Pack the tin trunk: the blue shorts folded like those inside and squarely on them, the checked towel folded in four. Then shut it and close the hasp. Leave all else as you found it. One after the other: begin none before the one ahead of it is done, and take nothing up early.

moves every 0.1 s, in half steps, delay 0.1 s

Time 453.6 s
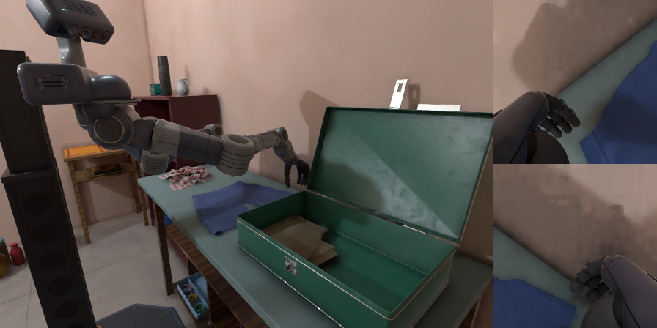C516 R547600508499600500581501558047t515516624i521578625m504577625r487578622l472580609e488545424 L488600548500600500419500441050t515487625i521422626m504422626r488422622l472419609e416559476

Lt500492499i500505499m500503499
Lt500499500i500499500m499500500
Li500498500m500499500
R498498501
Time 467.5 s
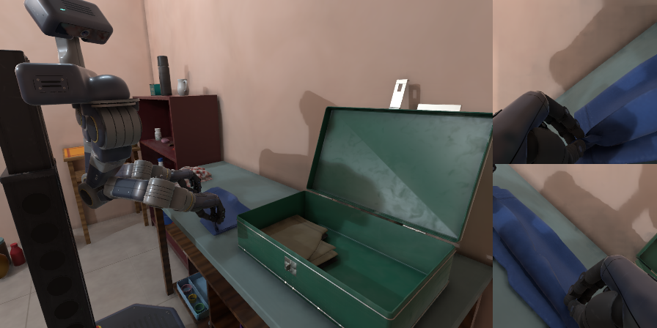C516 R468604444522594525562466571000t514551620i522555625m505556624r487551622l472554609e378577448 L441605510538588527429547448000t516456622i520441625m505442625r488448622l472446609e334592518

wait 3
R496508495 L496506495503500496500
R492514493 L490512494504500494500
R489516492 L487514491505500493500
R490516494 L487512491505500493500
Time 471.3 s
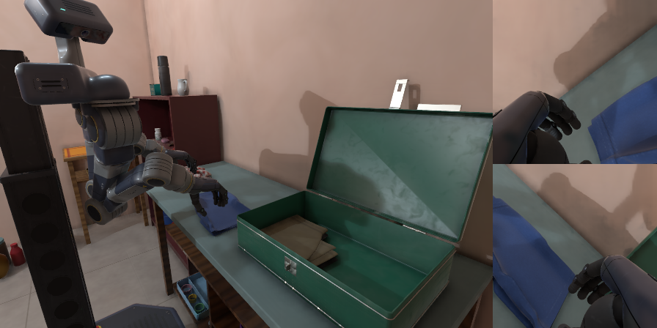C516 R468591440518596521564472572041t515519624i521575626m504575625r487575622l472577610e387587439 L435586508528594520424534445041t515481624i521425625m504425625r487425622l472423609e345596506

R507486496501492497500 L502500504499512503500
R513476496503488496500 L505498511500524504500t500502500i500499500m500499500r500498500l500499500
R516472492504486498500 L506498513501528506500l500499500
R516470492504484498500 L506500513498528505500i500498500m500499500l500499500
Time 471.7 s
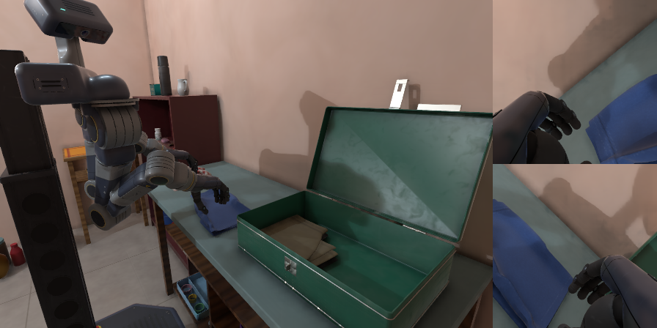C516 R470587439518596523558471576041t515519624i521575626m504575625r487575622l472577610e397593431 L436586509528595516417532455043t514482624i521424625m504424625r487423622l472422609e343596506

R516472492504484498500 L506500513498530505500i500499500m500499500
R515474495504484498500 L505498511498530505500t501501500i500499500m500499500r500499500l500499500
R515474495505484497500 L505498511498528505500m500499500l500499500
R517476494505484497500 L507500510500528504500t500502500i500499500m500499500r500498500l500498500
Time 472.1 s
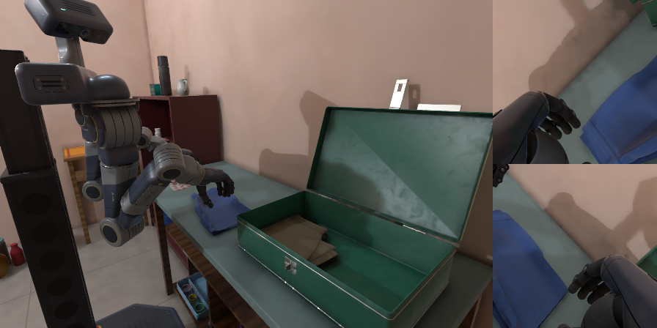C516 R474581438516595528548468582041t515519624i521575626m504575625r487575622l472577610e410597419 L438586512526596509407527474045t515483624i521423625m504423625r487422622l472420609e344596503

R520478495504484498500 L507500510500528504500i500499500m500499500
R520480495504484498500 L507500510498528505500i500498500m500498500
R518480496505484497500 L507500510499530507500t500501500m500499500
R518482496505484497500 L506500508499530507500t500501500m500499500r500499500l500499500
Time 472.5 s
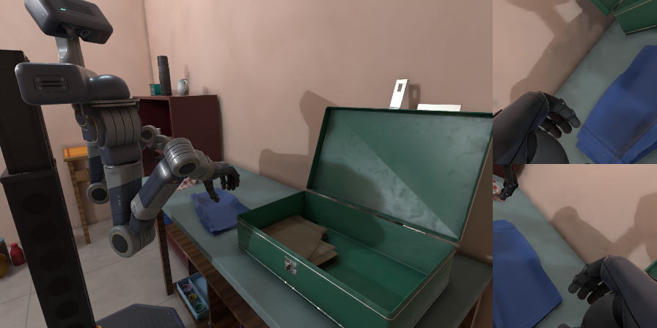C516 R479576437514593533536464586041t515519624i521575626m504575625r487575622l472577610e421597409 L440586514522597502403522497049t515485624i521421625m504421625r487421622l472419609e353597497

R518484496504484498500 L506500508500528504500t500501500i500499500m500499500
R518486496504486498500 L506500508500528504500t500501500i500499500r500498500l500498500
R518486496504486498500 L506500508498530505500t500501500m500499500e573490480
R520486495504484498500 L506500508498530505500
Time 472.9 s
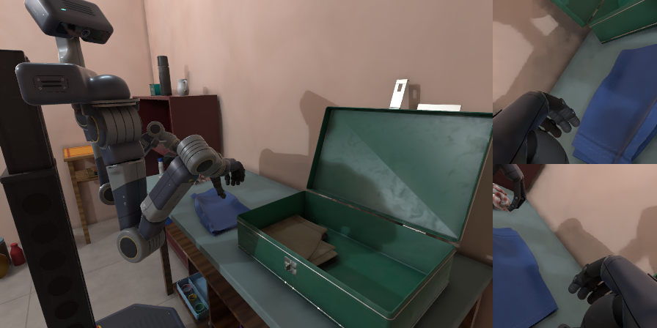C516 R483573437511592537527462589041t515519624i521575626m504575625r487575622l472577610e429595403 L442586516519598498403519516051t515486624i521420625m504420625r487419622l472417609e367596493

R521488497504484500500e532486466 L507502505502530504500
R521488497504484500500e530486465 L507504505502528504500
R521488497504484498500e531484467 L507508505502528504500
R521488498504484498500e530482470 L507512505504530503500
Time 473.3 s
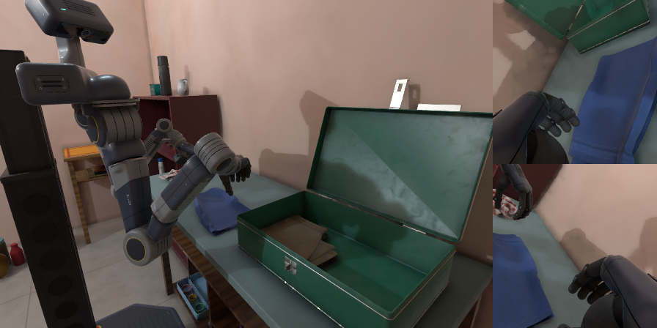C516 R487570436506591540515459590041t515519624i521575626m504575625r487575622l472577610e437592395 L444587517515599494409516537051t515486624i521420625m504420625r487419622l472417609e378593493

R521488498504486498500e531482472 L507516505504530503500
R521488498504486498500e529482473 L505518506502528504500
R521490498504484500500e530480474 L507518505502528504500
R521492498504484500500e528478475 L508520503502528504500
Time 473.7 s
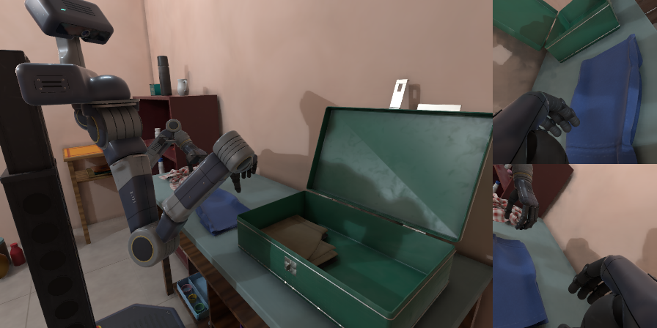C516 R493568436502590543504456590041t515519624i521575626m504575625r487575622l472577610e443588389 L445591518511599493419513557051t515486624i521420625m504420625r487419622l472417609e385591495

R521494498502484499500e529478477 L506522504502528504500e512496521
R521494498502484499500e529476477 L506522504503530501500e501500535
R522494500504484500500e528476480 L506524504503530501500e496502542
R522494500504486498500e525476483 L505524502502526504500e495500540
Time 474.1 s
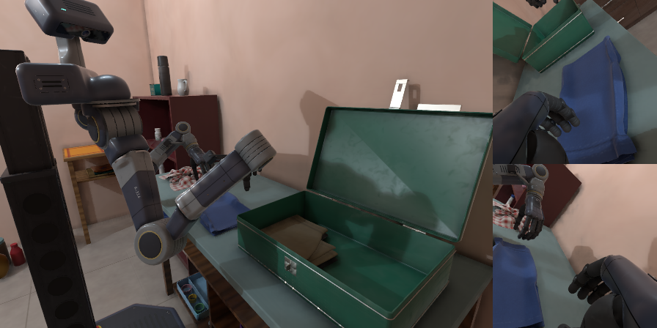C516 R499567436495589546491454588041t515519624i521575626m504575625r487575622l472577610e450583384 L448597519507600493436510576051t515486624i521420625m504420625r487419622l472417609e386591501

R513496500502492499500e515486490 L503516501501516502500e499500525
hold
hold
R496498500
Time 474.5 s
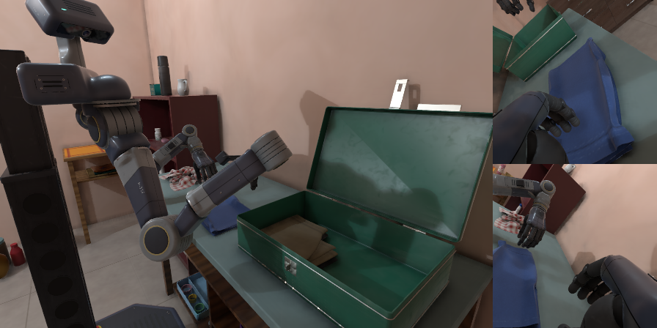C516 R501567436493588546488453588041t515519624i521575626m504575625r487575622l472577610e452581383 L448599519505600493442509581051t515486624i521420625m504420625r487419622l472417609e385591505

hold
hold
L496498502
R496498502
L496500502
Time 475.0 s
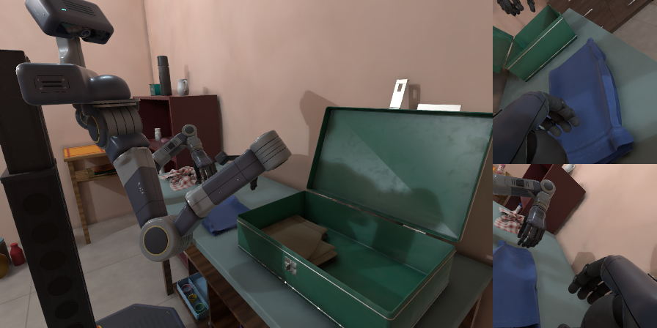C516 R500567436494588546488453588041t515519624i521575626m504575625r487575622l472577610e452581383 L448599519505600493442509581051t515486624i521420625m504420625r487419622l472417609e385591505

hold
R496500500
hold
L498510501
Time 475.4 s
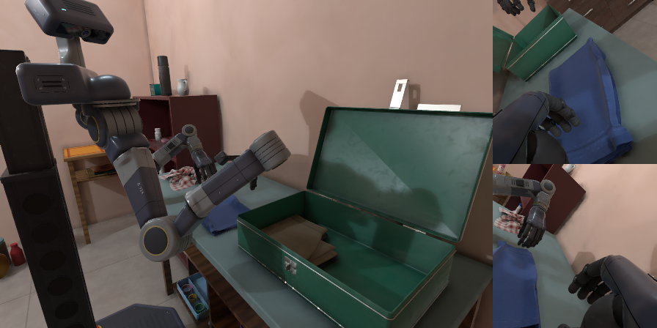C516 R500567436494588546488453588041t515519624i521575626m504575625r487575622l472577610e451581383 L448599519505600493442509581051t515486624i521420625m504420625r487419622l472417609e385591504

L496530502497500499500
L495540503
L495536504499500498500
L496528502
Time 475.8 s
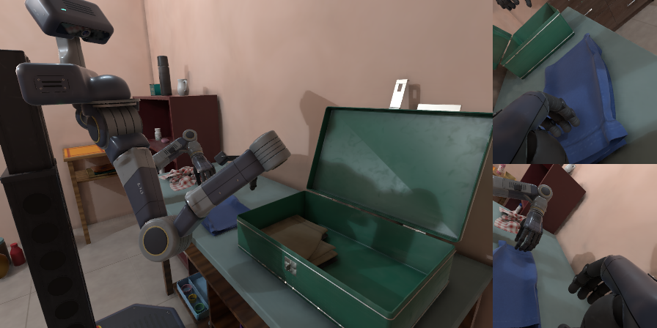C516 R500567436494588546488453588041t515519624i521575626m504575625r487575622l472577610e451581383 L448606519506599492442510581051t515486624i521420625m504420625r487419622l472417609e381593504

R498498501 L498522501
L497516499
L497510499
L498504501
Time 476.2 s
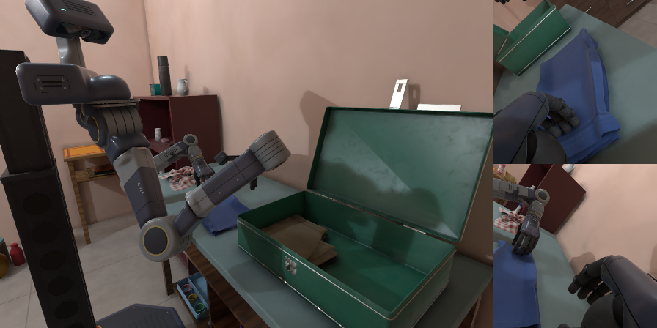C516 R500567436494588546488453588041t515519624i521575626m504575625r487575622l472577610e451581383 L448610519506599492442510581051t515486624i521420625m504420625r487419622l472417609e380593503

hold
L498500501
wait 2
L499500498499500498500t500497500i500501500m500501500r501506500l500506500
L501500497t500491499i500504500m500502500
L500500496497500499500t501482497i500509499m500504499r500505500
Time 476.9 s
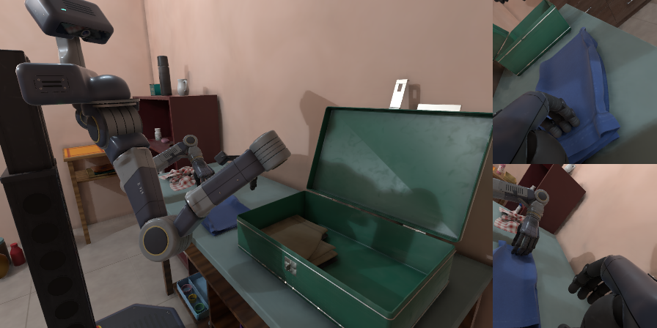C516 R500567436494588546488453588041t515519624i521575626m504575625r487575622l472577610e451581383 L448611519506599492442511581048t515484624i521421625m504421625r488423622l472422609e379593503

L500500496t501481497i500510499m500506499r500503500l500503500
L501498497496500497500t502478495i500513498m500509499r500504500l500504500
L501498497t502482495i500512498m500509499r500506500l500506500
L500500496t501490497m500507499r500507500l500506500
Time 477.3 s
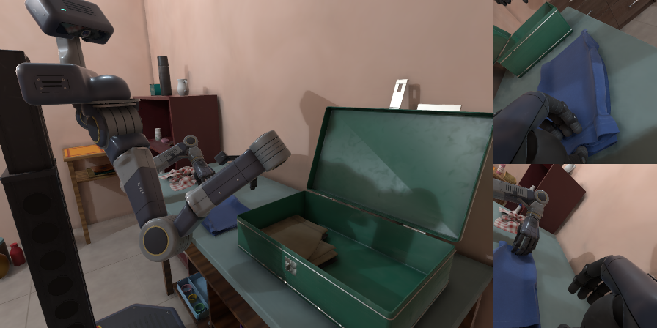C516 R500567436494588546488453588041t515519624i521575626m504575625r487575622l472577610e451581383 L449610518507599489442513580010t517459619i521436623m504430624r488429622l472427609e379593503

L500500496499500498500t499500501i500503500m500505500r500507500l501507500
L500500496496500497500t499505503i500500501r500506500l501506500
L501500497496500497500t499506503i500499501m500501501r500504500l500505500
L499500498496500497500t499505502m500501501r500504500l500504500
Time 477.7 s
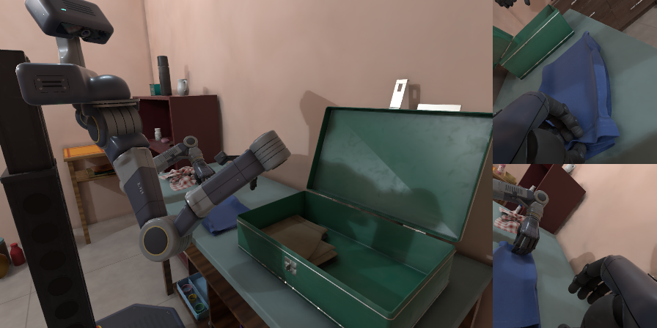C516 R500567436494588546488453588041t515519624i521575626m504575625r487575622l472577610e451581383 L449611517509599487442515580011t516463622i521438624m504435624r488437622l472435609e379593503

L499500498496500497500
L500500496496500497500t500502501r500502500l500502500
L500500496496500495500m500501500r500502500
L501500497494500496500t500494499i500503500m500502500l500501500
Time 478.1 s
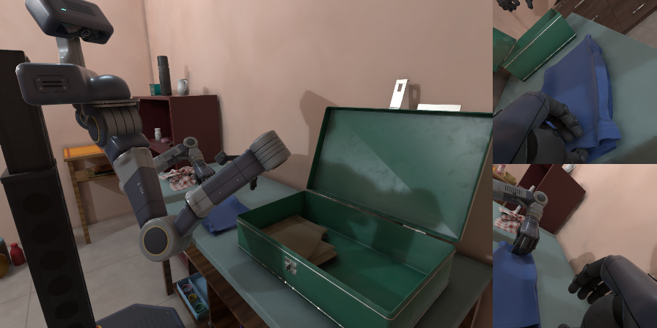C516 R500567436494588546488453588041t515519624i521575626m504575625r487575622l472577610e451581383 L450611516511598485443519580014t515466623i521438624m504436625r488440622l472438609e378594503

L499500498494500496500t501486496i500507499m500504499
L499498498494500496500t502478491i499512497m500507498r500501500l500501500
L501500497493500495500t502481491i499511496m500507497r500502500l500502500
L501500497t502484492i499512496m500506498r500503500l500503500
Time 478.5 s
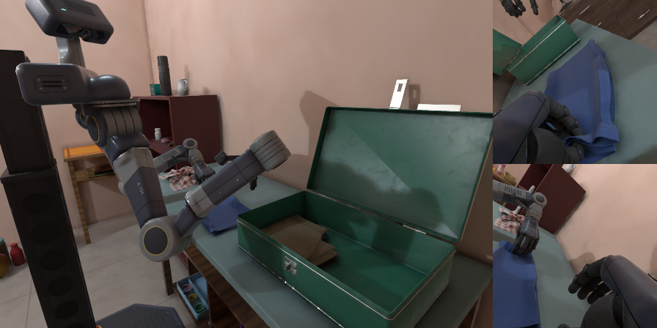C516 R500567436494588546488453588041t515519624i521575626m504575625r487575622l472577610e451581383 L451610516514597480443525579000t516456621i520441624m504440624r488441622l472439609e378594503

L498500496498500496500
L500502496499500498500t503484492i500513495m500506498l500502500
L501502497t503483492r500501500
L501502497i500514495m501506498r500501500l500501500
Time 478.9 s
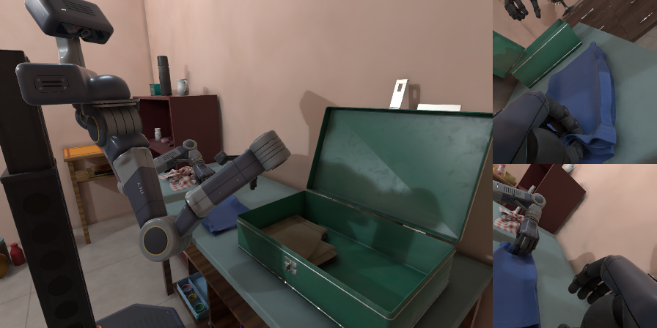C516 R500567436494588546488453588041t515519624i521575626m504575625r487575622l472577610e451581383 L451611515515597479444526578000t516456621i521441624m504441624r488444622l472442609e378594502

L501502497t502482492r500501500l500501500
L501502497r500501500
Lm500506498r500501500l500501500
Lt502482491i499515495m500507498r500501500l500501500
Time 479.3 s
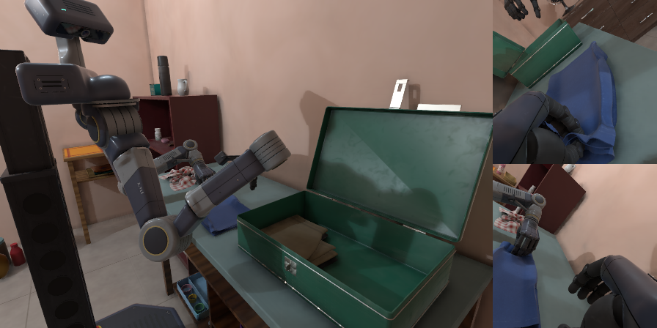C516 R500567436494588546488453588041t515519624i521575626m504575625r487575622l472577610e451581383 L451611514515597479444526578000t516455621i521441625m504442625r488445622l472443609e378594502

Lr500501500
Lt502481491i499516494m500507497r500501500l500501500
Lm500507497r500502500l500502500
L498500501t502480490
L499486498503500501500
L501470497504500503500i499516494m501507497
L502460495504498503500
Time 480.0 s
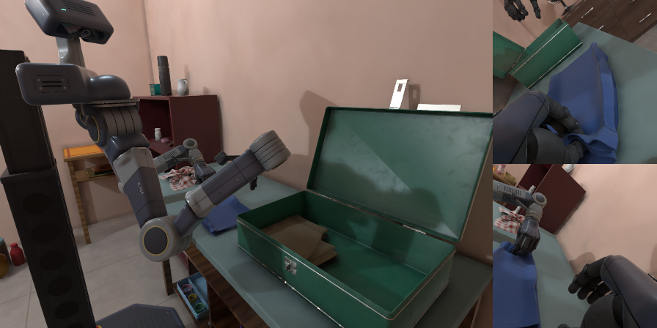C516 R500567436494588546488453588041t515519624i521575626m504575625r487575622l472577610e451581383 L452608514514597480443524579000t516456621i521442625m504443625r488447622l472445609e379593502

L501460493504498503500
L503460492t503479490m500507497
L504462494501498502500i500516494
L504462494
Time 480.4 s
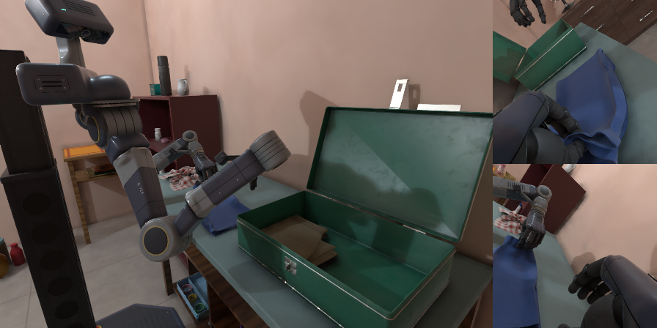C516 R500567436494588546488453588041t515519624i521575626m504575625r487575622l472577610e451581383 L453598512513598482441522578000t516456622i521442625m504443625r488447622l472445609e383592503

L505462491500498500500r500501500
L505462488502498499500m501508497l501501500
L505464488503498501500i498517493
L501478493500498500500
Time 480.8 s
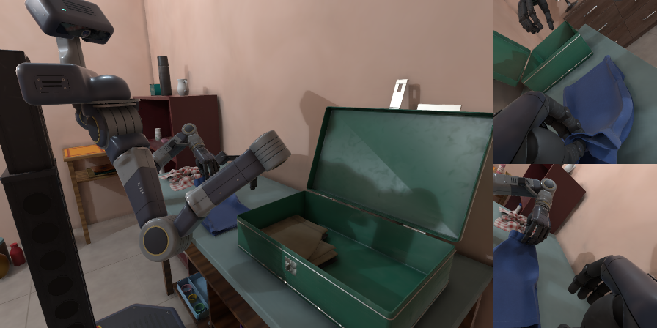C516 R500567436494588546488453588041t515519624i521575626m504575625r487575622l472577610e451581383 L454591510513598484441521578000t517456622i522442625m504444625r488448622l473446609e387590503

Lt502478489
L496498502
hold
hold
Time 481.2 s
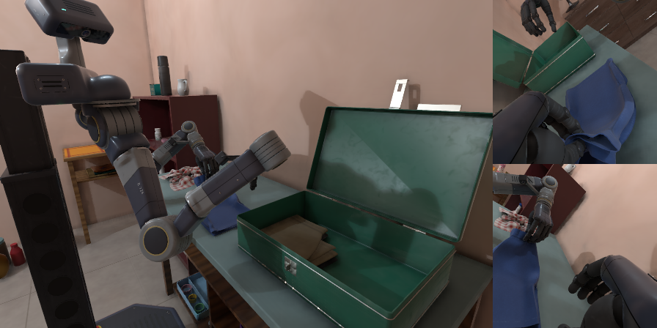C516 R500567436494588546488453588041t515519624i521575626m504575625r487575622l472577610e451581383 L454590510513598483440521577000t516456622i521442625m505444625r488448622l473446609e387590503

hold
R503496488e501490484 L498482501
R510494475e503480470 L498464501
R513494471e503476465 L498458501
R511494472e501476466 L501460502e518488523
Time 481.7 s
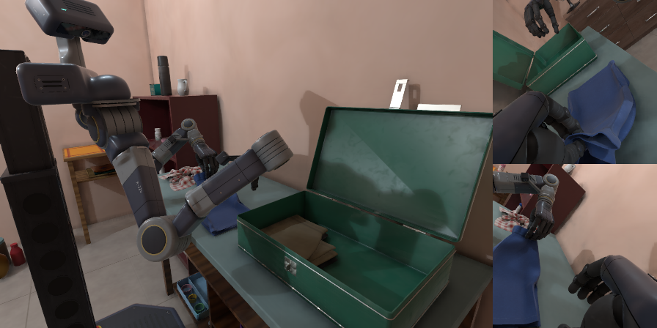C516 R502566432494588546488453588041t515519624i521575626m504575625r487575622l472577610e452578378 L455585510513598483440521577000t516456622i521442625m505444625r488448622l473446609e391588504

R511494472e501474466 L501464502e509492536
R511492472e502474468 L498466501e508492534
R511492472e503476474 L504466494500500500500e513490522
R513494471e504476476 L508468485e518488514
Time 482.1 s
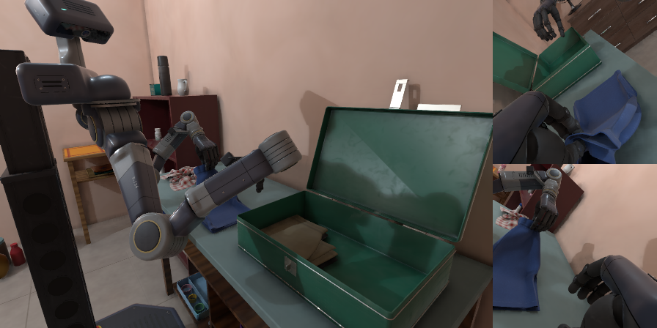C516 R505565426494588546488453588041t515519624i521575626m504575625r487575622l472577610e452572371 L455577510513598483440521577000t516456622i521442625m505444625r488448622l473446609e393586511

R513496471e503474474 L514470478e515488513
R510494475e504478480 L515472477e513488514
R506494484 L508482485e509492509
hold
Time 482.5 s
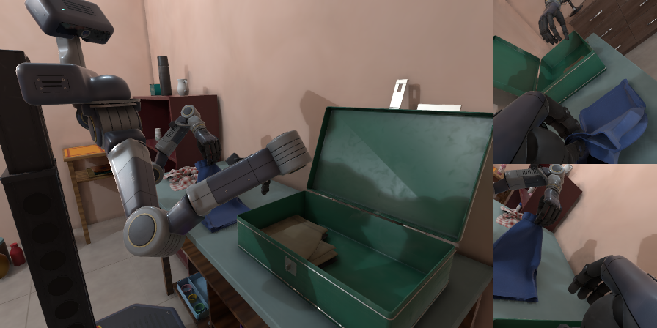C516 R508564420493588547488453587041t515519624i521575626m504575625r487575622l472577610e453568367 L459571505512598484440521577000t516456622i521442625m505444625r488448622l473446609e396584513

hold
hold
hold
hold
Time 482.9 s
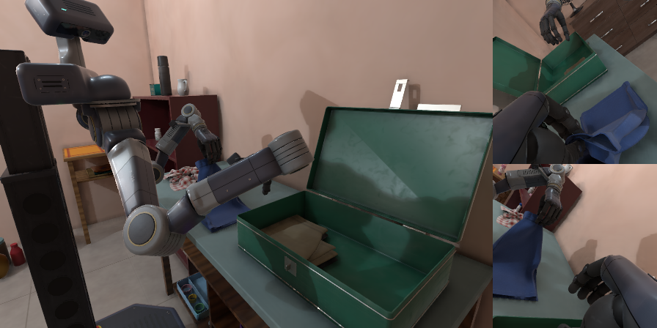C516 R508564420494588546488453588041t515519624i521575626m504575625r487575622l472577610e453568367 L459571505513598484440521577000t516456622i521442625m505444625r488448622l473446609e396584513

hold
hold
L510498484504500503500e505496506
L523498469507500505500e510490511
L527498464507500505500
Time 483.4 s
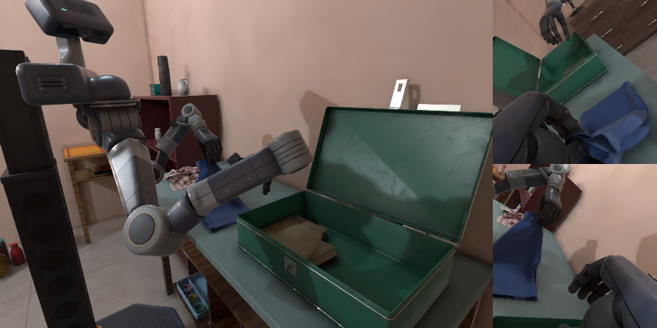C516 R508564420494588546488453588041t515519624i521575626m504575625r487575622l472577610e453568367 L461571502510598486440517578000t516456622i521442625m505444625r488448622l473446609e397583514

L526498463507500505500
L526498463509500505500
L524498464509500505500r500501500
L524498464507500505500
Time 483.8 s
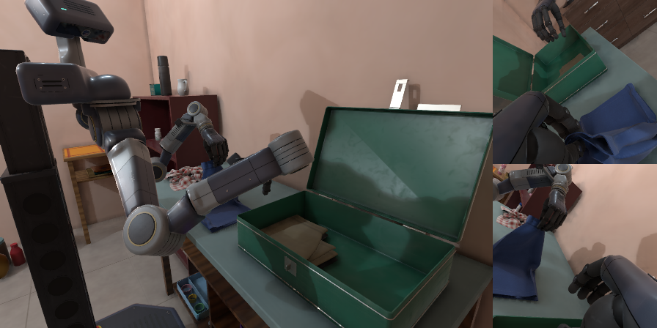C516 R509564420494588546488453588041t515519624i521575626m504575625r487575622l472577610e453568367 L467571495507599492439511579000t516456622i521442625m505444625r488448622l473446609e402580513

L525500465507500505500
L525502465509500505500
L524506464509500505500
L524510464510500506500
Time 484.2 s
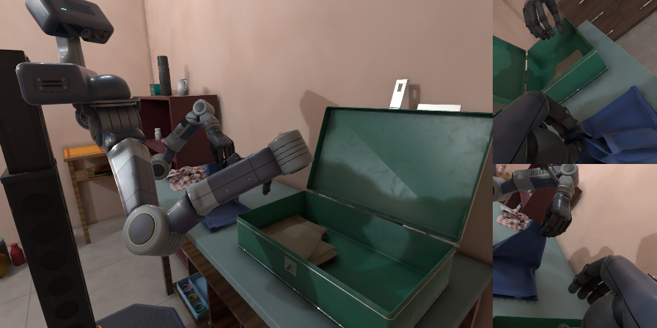C516 R509564420494588546488453588041t515519624i521575626m504575625r487575622l472577610e453568367 L473572487502600498439503579000t516456622i521442625m505444625r488449622l473446609e407576510

L525512465510500506500
L524516466510500506500
L524518466510500506500
L522520467510498506500
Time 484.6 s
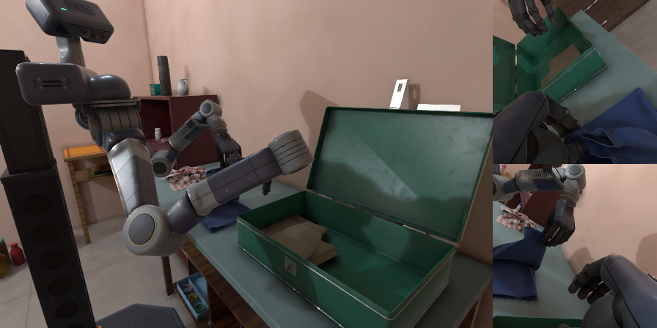C516 R509564420494588546488453588041t515519624i521575626m504575625r487575622l472577610e453568367 L479576480496600506439493579000t516456622i521442625m505444625r488449622l473446609e411572507

L523520469507498505500
L521522470507500505500
L520522472509500505500
L517526472509500505500
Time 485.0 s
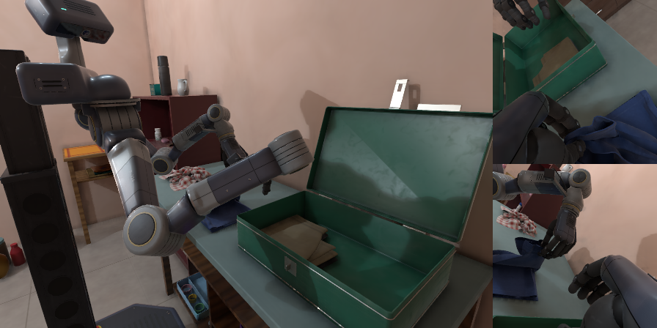C516 R509564420494588546488453588041t515519624i521575626m504575625r487575622l472577610e453568367 L484581473490599512439485578000t516456622i521442625m505444625r488449622l473446609e414568504

L518528473507500505500
L516532474507500505500
L515532475506500504500
L515536477506500504500
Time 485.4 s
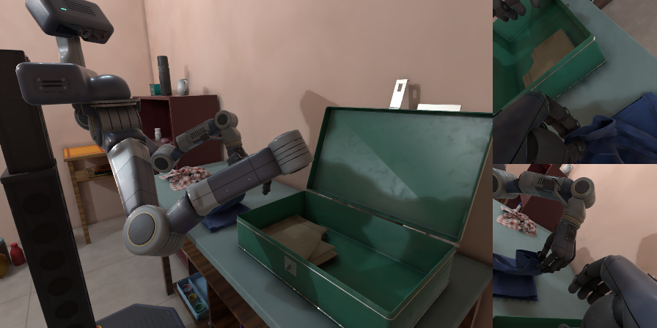C516 R509564420494588546488453588041t515519624i521575626m504575625r487575622l472577610e453568367 L488588467486597518440477577000t516456622i521442625m505444625r488449622l473446609e417565500

L514534480506500504500
L507520488
L500504496502500499500
hold
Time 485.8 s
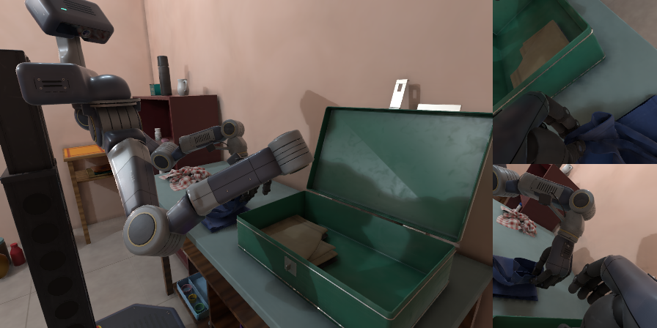C516 R509564420494588546488453588041t515519624i521575626m504575625r487575622l472577610e453568367 L491594464483596522441473576000t516456622i521442625m505444625r488449622l473446609e418563497

hold
hold
hold
hold
L504506494501500502500
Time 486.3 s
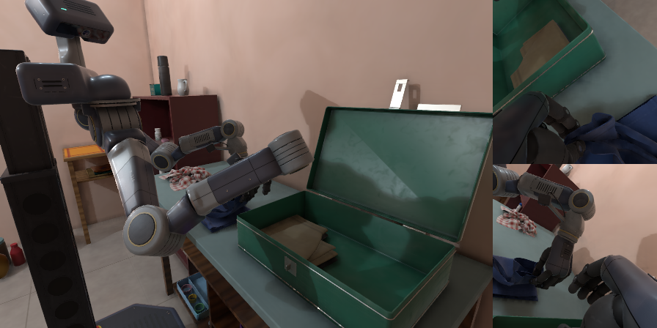C516 R509564420494588546488453588041t515519624i521575626m504575625r487575622l472577610e453568367 L491594464483596522441472576000t516456622i521442625m505444625r488449622l473446609e418563497

L508514485504500503500
L509518482506500504500
L508520485506500504500
L508520485504500503500
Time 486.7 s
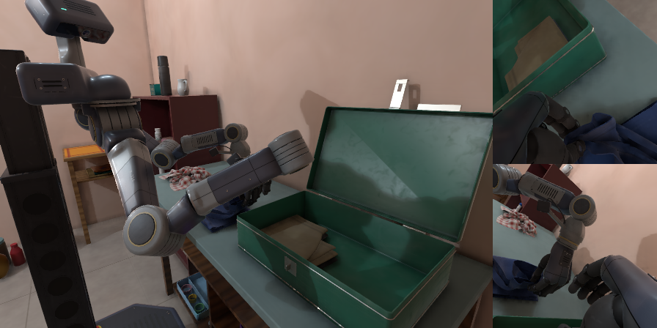C516 R509564420494588546488453588041t515519624i521575626m504575625r487575622l472577610e453568367 L494598460480595526442467575000t516456622i521442625m505444625r488449622l473446609e420559494

L507520488504500503500
L505522488504500503500
L504522489504500503500
L502524490504500503500
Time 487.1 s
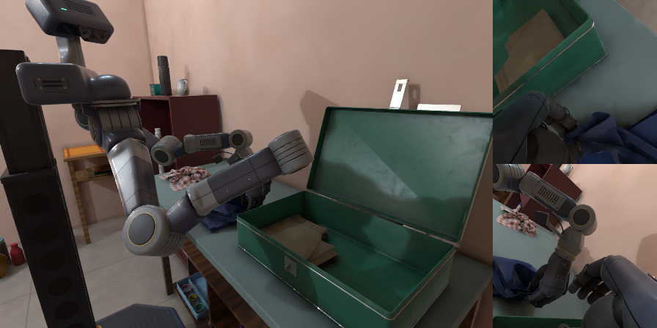C516 R509564420494588546488453588041t515519624i521575626m504575625r487575622l472577610e453568367 L495603458477593528443464574000t516456622i521442625m505444625r488449622l473446609e422555490

L503522492503500501500
L500512496502500499500
L497502499
hold
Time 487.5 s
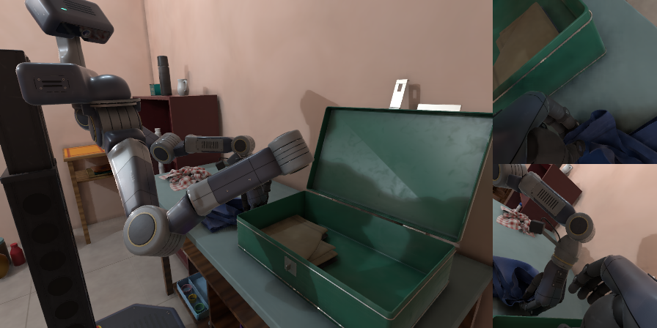C516 R509564420494588546488453588041t515519624i521575626m504575625r487575622l472577610e453568367 L496606457477593530443463573000t516456622i521442625m505444625r488449622l473446609e423553489

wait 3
L496498500
hold
hold
L496498500
Lt501486494i500512496m500504498r500497500l499498500
Lt500500499i500504498m500499499r500493500l499494500
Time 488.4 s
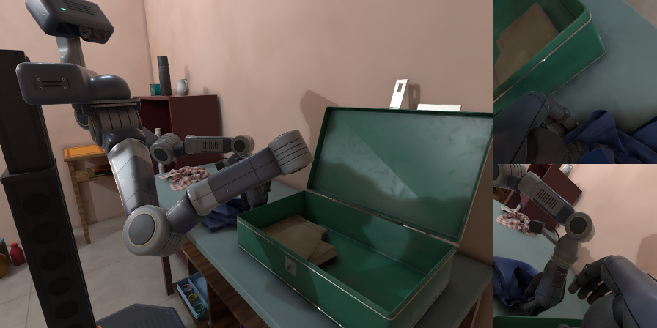C516 R509564420494588546488453588041t515519624i521575626m504575625r487575622l472577610e453568367 L496606457477593530443463573000t516456622i521442625m504444625r488448622l473446609e423554489

Lt499510502i500498500m500496500r500491500l500494500
Lt499511502i500497500m500496500l500493500
Lt499510502i500497500m499496501
Lt499507501i500496500m500496500r500496500l500494500
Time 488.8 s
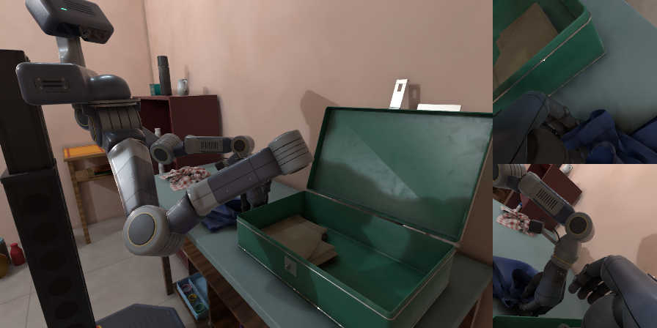C516 R509564420494588546488453588041t515519624i521575626m504575625r487575622l472577610e453568367 L496606457477593530443463573012t515466624i521439625m504439625r488440622l472438609e423554489

L497496499t500505500i500496500m500496500r500495500l500495500
L499494498i500496500m500496500l500496500
L500492496t500504500i500495500m500495500r500495500l500495500
L502488495t500504500r500496500
